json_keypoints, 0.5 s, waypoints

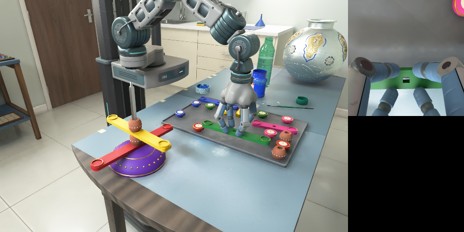R 590 -103 71, 1 0 -100, 81 -59 0, 37, tips 0 -26 158, 27 0 158, 0 30 158, -31 0 158. Base. Camera 912 -748 458, -61 66 -45, 73 68 -1
{"arm": {"points": [589.0, -103.8, 191.1, 566.6, -86.4, 71.1, 612.5, -120.1, 71.2], "thumb": [0.0, -25.8, 158.1], "index": [26.6, 0.0, 158.0], "middle": [0.0, 30.1, 158.0], "ring": [-30.9, 0.0, 158.3]}, "base": [0.0, 0.0, 0.000]}

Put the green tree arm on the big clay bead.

{"arm": {"points": [544.5, -225.1, 332.2, 523.7, -222.6, 212.2, 565.6, -226.7, 212.2], "thumb": [0.0, 0.0, 145.1], "index": [-8.2, 0.0, 138.0], "middle": [0.0, -5.7, 138.9], "ring": [5.1, 0.0, 138.7]}, "base": [-0.1, 0.0, -0.001]}
